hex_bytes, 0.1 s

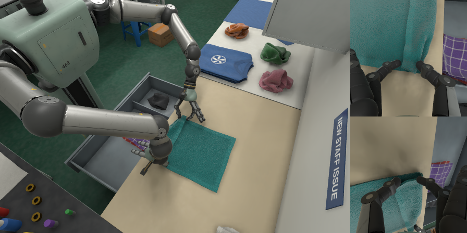R -124 776 331, -22 95 22, -84 -30 46, 31, tips 0 -25 145, 23 98 133, 0 24 146, -23 99 132. L 11 778 561, -20 74 -64, -91 10 41, 29, tips 0 24 145, 23 -99 133, 0 -23 146, -23 -99 133. Base. Camera 1592, -4 81 59, 100 4 0

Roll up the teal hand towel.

80B7FB7FD800800800ABA80080D7FE8008147E48007F47F68008008007FA7F77F9800800800ABF8007F28078007F87F08008118088007ED7EC800800800
